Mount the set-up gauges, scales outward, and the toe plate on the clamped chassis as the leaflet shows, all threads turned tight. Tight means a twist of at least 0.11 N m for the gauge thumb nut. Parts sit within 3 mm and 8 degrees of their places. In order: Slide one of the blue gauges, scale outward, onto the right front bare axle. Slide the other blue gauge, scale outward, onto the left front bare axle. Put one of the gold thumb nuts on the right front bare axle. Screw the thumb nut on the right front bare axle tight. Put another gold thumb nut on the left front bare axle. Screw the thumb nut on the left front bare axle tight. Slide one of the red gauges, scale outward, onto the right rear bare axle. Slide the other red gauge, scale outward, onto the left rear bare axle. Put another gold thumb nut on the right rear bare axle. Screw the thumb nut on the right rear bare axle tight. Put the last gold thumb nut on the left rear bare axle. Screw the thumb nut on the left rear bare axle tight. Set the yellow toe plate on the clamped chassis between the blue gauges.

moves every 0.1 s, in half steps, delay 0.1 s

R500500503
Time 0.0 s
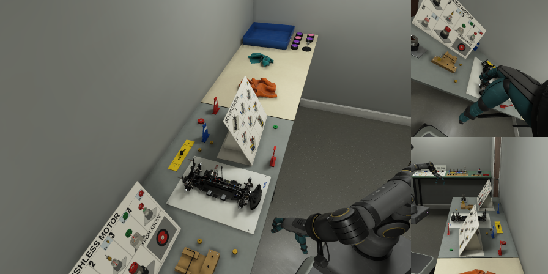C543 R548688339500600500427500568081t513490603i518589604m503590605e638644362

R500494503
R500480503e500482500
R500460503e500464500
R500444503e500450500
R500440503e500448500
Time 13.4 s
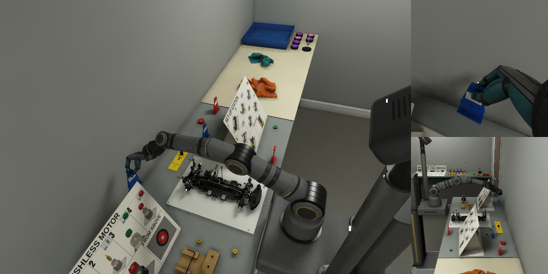C543 R410711424466581453412489546000t512532604i516544605m504543605e519668400

B480468500
B473458500
B469453501
B469452501
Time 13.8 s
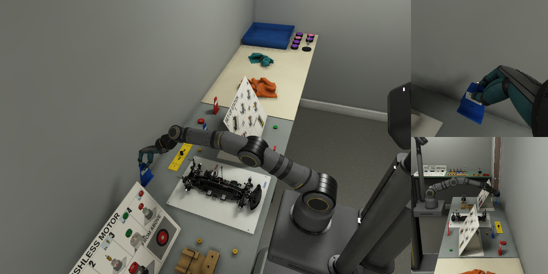C543 R424711434466581453412489546000t512532604i516544605m504543605e531668408

B472456500
B477465500
B485477500
B493490500
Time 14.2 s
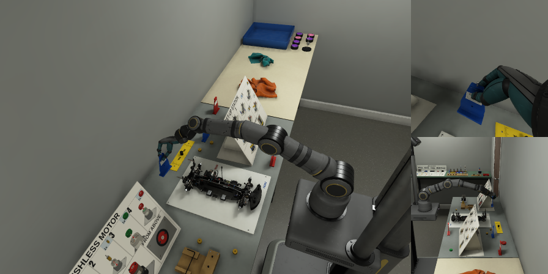C543 R441711446465581453412489546000t512532604i516544605m504543605e549668420

hold
hold
hold
hold
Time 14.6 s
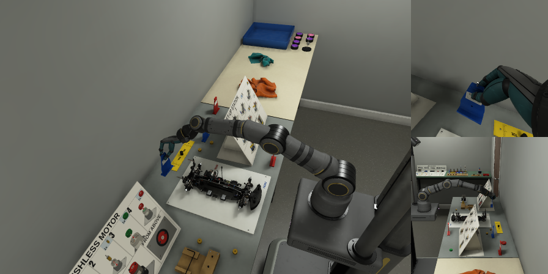C543 R442711446466581453412489546000t512532604i516544605m504543605e551668422

R518498492500508500500
R538498478500518500500
R569496459501534502500
R592496446500544500500
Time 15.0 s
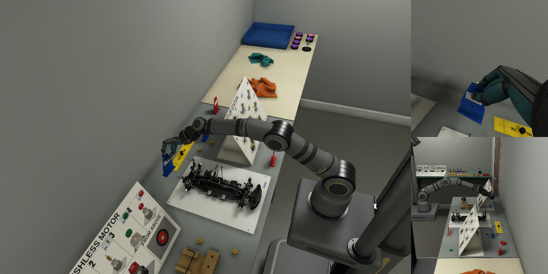C543 R446711444462581455415489551000t512532604i516544605m504543605e553662420

R613498434500552500500
R624502426499558498500
R633504422499562498500e611422463
R636504418501564497500
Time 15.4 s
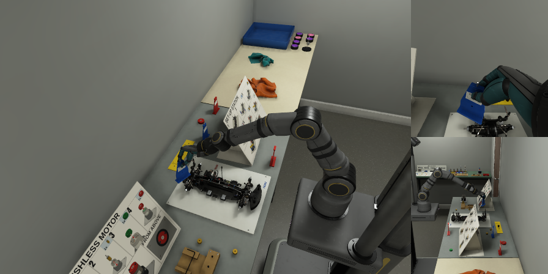C543 R467710431448581472440489579000t512532604i516544605m504543605e575638410

R634506419502564499500
R633508420502564499500
R624524426499564498500
R615546430499564498500
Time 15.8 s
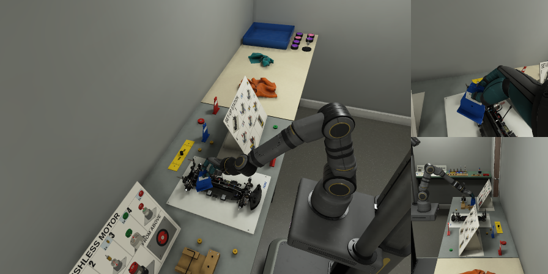C543 R488711419441580492470487595000t512532604i516544605m504543605e587632402

R604572434499564498500t499515494
R596588437502566499500
R588598443502564499500
R582600448502560499500
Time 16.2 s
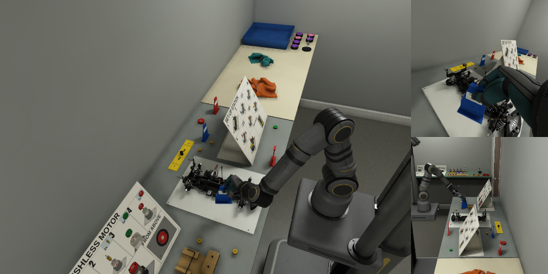C543 R509726407444580519514487598000t511532604i516544605m503543605e580635396

R566590467500546500500
R548576489500532500500
R529556506
R515540513497508499500
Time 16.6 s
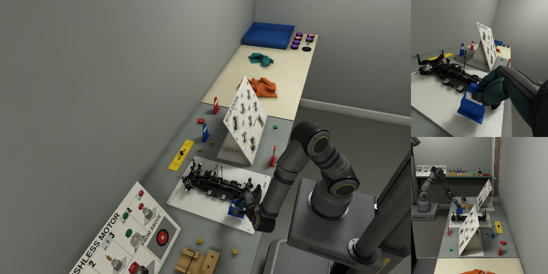C543 R519740403449580531535486593000t511532604i516544605m503543605e567642393

R507522510497502499500
hold
hold
R499500503
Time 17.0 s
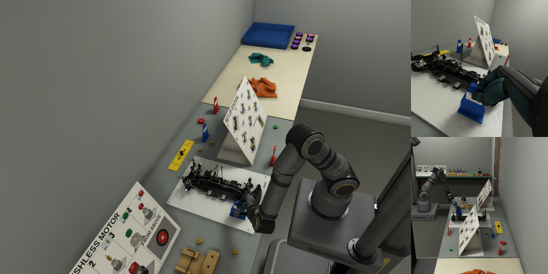C543 R520743404450581531536487592000t511532604i516544605m503543605e565644394

hold
hold
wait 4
R498500501498504501500
R496502497496508500500
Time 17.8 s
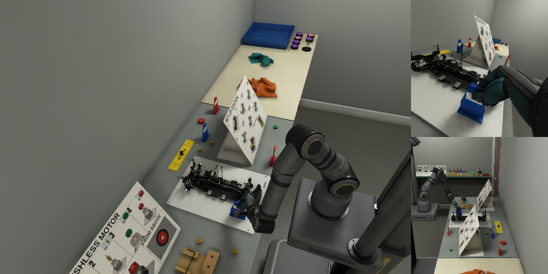C543 R519743404450581531536487592000t511532604i516544605m503543605e565644394

R497504499496508500500
R500506500
R502506504
hold
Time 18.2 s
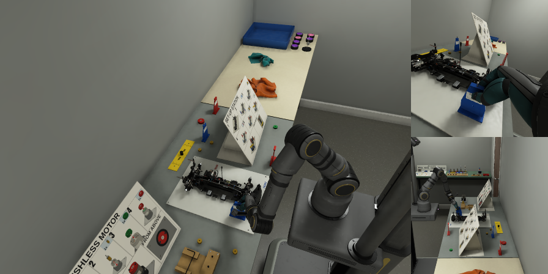C543 R519743404451581531540489591000t511532604i516544605m503544605e564644394

hold
Rt501515495m500494497
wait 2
R499500503504500498500
R500498504505500497500
R501498506507500497500
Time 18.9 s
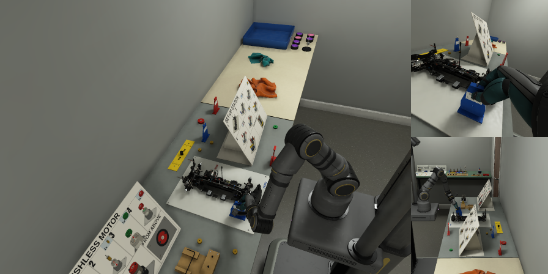C543 R519743404451581532540489591000t512532604i516544605m503543605e564644394

R503498507507500497500
R504498509
R504500509505500497500
R502498510509500496500
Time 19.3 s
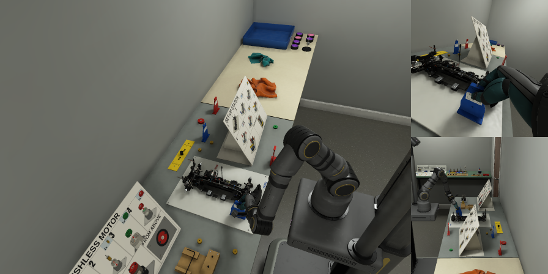C543 R520743405452581535540484590000t512532604i516544605m503543605e563645393

R502498510513500494500
R502498510513500494500
R502498510512500497500
R502498510
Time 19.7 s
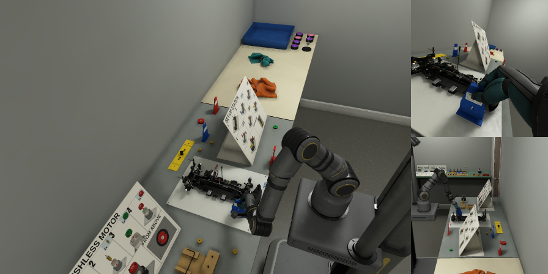C543 R520743407455580540539477589000t512532604i516544605m503543605e562646393

Rt500515494m501496498
R503498505
hold
hold
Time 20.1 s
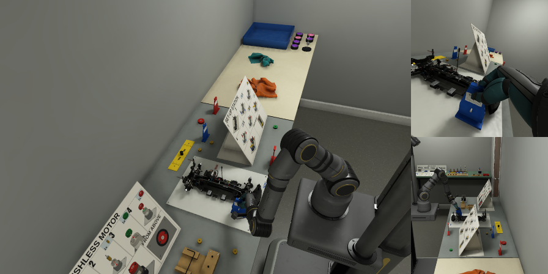C543 R521743408455579543539474589000t512532604i516544605m503543605e561647392

hold
Rt500508497i501494498m500498499
Rt500501500i500499500m499500500
Rt500499500i500501500m500501500
Rt500499500i499501500m500502500
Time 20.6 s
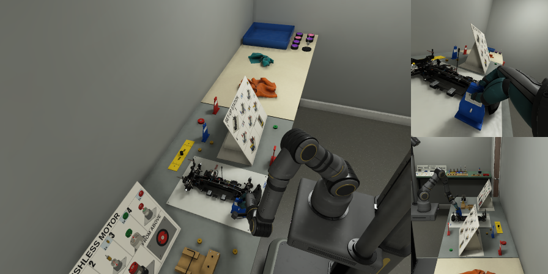C543 R521743408455578543539474588002t512530605i516545605m503543605e561647392

Rt500498500i499502500m501503500
Rt500498500i499503500m500503500
Rt500492499i500509499m500510500
Rt501489500i502512500m500514500
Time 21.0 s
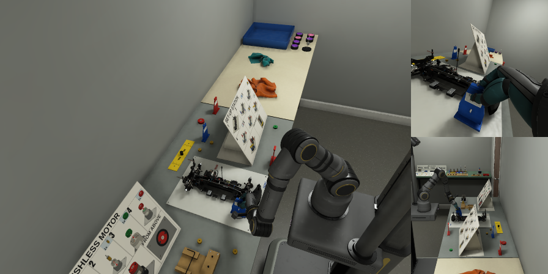C543 R521743408455578543539474588006t512528605i515547605m503546605e561647392

Rt501491500i502510500
Rt501496500
Ri501502500
hold
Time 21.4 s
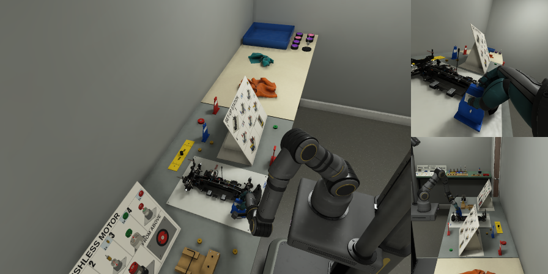C543 R521743408455578543539474588028t513519604i517559605m503560605e561647392

R501496502
R501490502
R500480500
R497466499
R497454499
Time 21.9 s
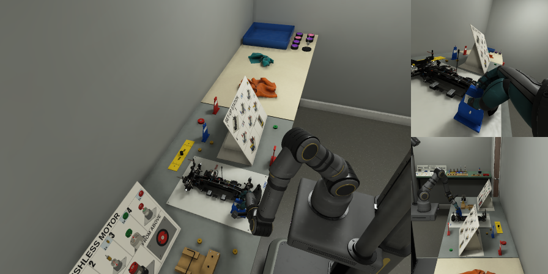C543 R521741408455578543539474588029t513519604i517559605m503560605e562646392

R499448498
R499454498
R500466500
R498480501
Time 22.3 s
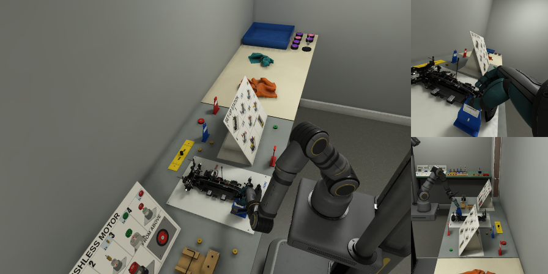C543 R520732407455579543539474588029t513519604i517559605m503560605e569640393

hold
R501496502
R501498502
hold
hold
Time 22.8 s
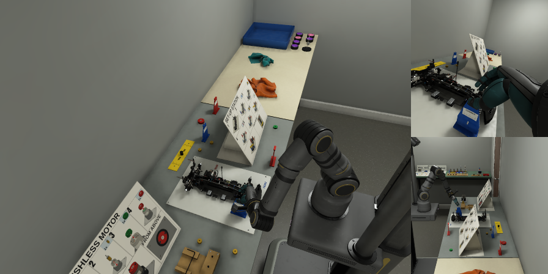C543 R520730407455578543539474588029t513519604i517559605m503560605e570640393

R499486503
R499470503
R501460502
R501460502
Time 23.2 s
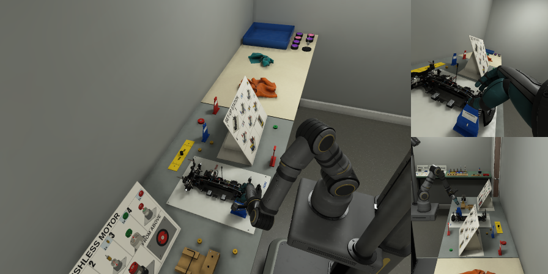C543 R520726407455578543539474588029t513519604i517559605m503560605e573638394

R501472502
hold
hold
hold
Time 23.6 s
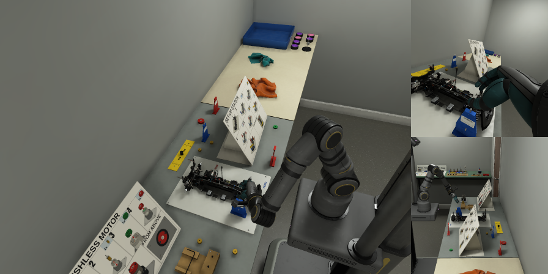C543 R521723407455578543539474588029t513519604i517559605m503560605e576636394

hold
B502494500
B507482500
B512469500
B516458499
